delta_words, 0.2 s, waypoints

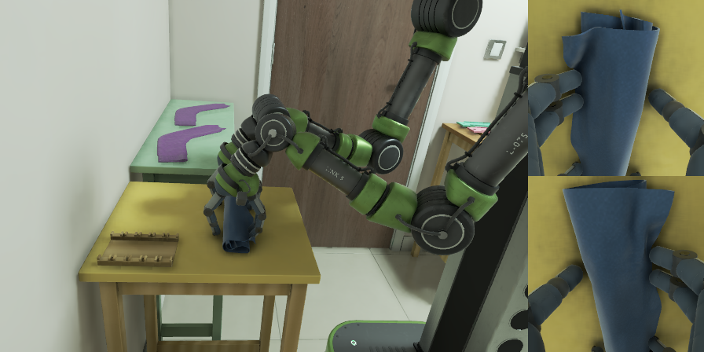R -37 446 827, 0 100 0, 100 0 6, 60, tips 0 -39 145, 12 38 146, -12 38 146. L -28 447 701, 0 100 0, -100 0 -8, 60, tips 0 39 146, 12 -38 147, -12 -37 146. Base. Camera 465, 3 41 91, 100 -8 0

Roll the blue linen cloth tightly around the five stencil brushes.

R left 1 tipright 2 close 12t500509500i500495500m500491500 L left 2 tipright 2 close 9t500495500i500509500m500505501 B500500500
